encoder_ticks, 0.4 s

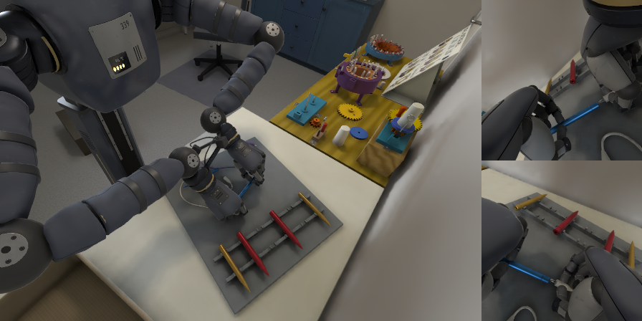R joints 63 40 -98 117 19 -69 116, 484 -81 2, 7 33 -94, 96 -28 -3, 0, tips 18 37 104, 19 54 106, 6 45 63, -10 43 56, -22 42 51. L joints 78 20 -118 112 7 -78 103, 503 7 26, 35 3 -94, -91 25 -33, 0, tips 18 -37 106, 19 -54 108, 7 -45 63, -10 -43 56, -22 -42 51. Torso joints 682. Base. Camera 607 -390 603, -24 60 -76, 89 44 7
2766,2507,934,3374,2267,1259,3370,0,18,37,104,19,54,106,6,45,63,-10,43,56,-22,42,51,2936,2277,709,3328,2128,1155,3222,0,18,-37,106,19,-54,108,7,-45,63,-10,-43,56,-22,-42,51,682,0,0,2048

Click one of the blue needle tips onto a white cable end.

2761,2502,929,3361,2271,1269,3368,0,21,59,91,23,34,91,6,44,63,-11,43,56,-21,42,51,2945,2270,702,3318,2137,1165,3229,0,21,-58,91,24,-33,90,7,-45,63,-10,-44,55,-22,-42,51,681,0,0,2048
